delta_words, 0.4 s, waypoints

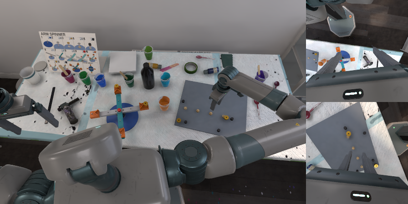R 283 933 522, 0 100 0, -73 0 -68, 40. L -471 613 277, 0 100 0, -98 0 -18, 128. Base. Camera 1098, -6 86 51, 100 7 0

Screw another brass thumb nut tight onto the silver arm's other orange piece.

R right 89 down 71 near 14 ccw 12 L right 0 tipaway 0 B500500500
